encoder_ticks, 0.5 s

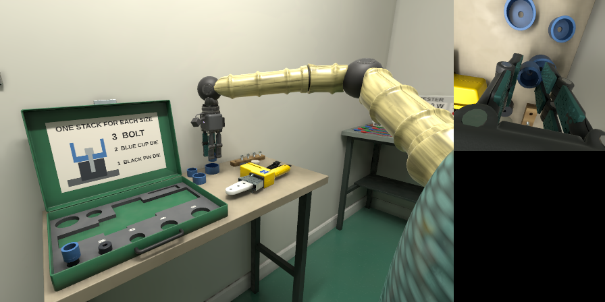R joints 130 55 52 93 -69 -85 -38, 769 -420 891, 1 0 -100, 93 -38 1, 30. Torso joints 406. Base. Camera 202 214 1142, 59 -76 -28, -79 -61 -2
3526,2669,2642,3104,1265,1077,1617,30,406,0,0,2048

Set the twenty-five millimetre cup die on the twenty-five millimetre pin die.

3528,2598,2666,3200,1304,1118,1789,0,407,0,0,2048
